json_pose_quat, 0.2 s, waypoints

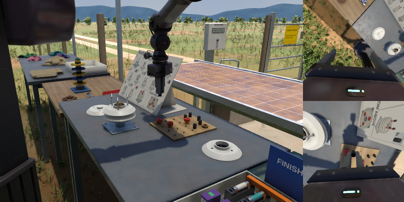R 475 -277 143, 1 0 -100, 91 -42 1, 13. L 461 317 444, 0 0 -100, 0 -100 0, 110. Base. Camera -511 -593 440, 89 32 -32, 34 -94 0
{"right": {"position": [0.475, -0.277, 0.143], "rotation": [0.004, 0.844, 0.537, 0.002], "gripper": 0.013}, "left": {"position": [0.461, 0.317, 0.444], "rotation": [0.000, 1.000, 0.000, -0.001], "gripper": 0.110}, "base": [0.000, 0.000, 0.000]}

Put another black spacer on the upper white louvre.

{"right": {"position": [0.446, -0.231, 0.168], "rotation": [0.002, 0.844, 0.537, 0.000], "gripper": 0.000}, "left": {"rotation": [0.000, 1.000, 0.000, 0.000]}}
